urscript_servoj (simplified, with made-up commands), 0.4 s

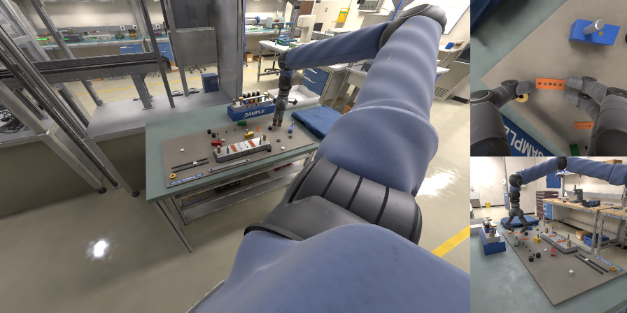R joints -3 107 -20 86 -68 18 -26, 503 -918 24, 0 0 -100, -40 92 0, 53, tips 0 -39 163, 15 37 164, -15 37 165. Torso joints 596. Base. Head -48 44. Camera 108 -72 585, 48 -53 -70, -74 -67 0
servoj([-0.0525, 1.8709, -0.3483, 1.5035, -1.1868, 0.3148, -0.4624])
rq_move(166)
set_thumb([0.000, -0.039, 0.163])
set_index([0.015, 0.037, 0.164])
set_middle([-0.015, 0.037, 0.165])
set_torso([0.596])
set_base([0.000, 0.000, 0.0000])
set_head([-0.8392, 0.7665])

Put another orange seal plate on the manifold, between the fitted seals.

servoj([-0.0584, 1.8629, -0.3479, 1.5026, -1.1798, 0.3065, -0.4615])
rq_move(168)
set_thumb([0.000, -0.037, 0.162])
set_index([0.015, 0.035, 0.162])
set_middle([-0.015, 0.035, 0.162])
set_base([0.000, 0.000, -0.0004])
set_head([-0.8380, 0.7665])
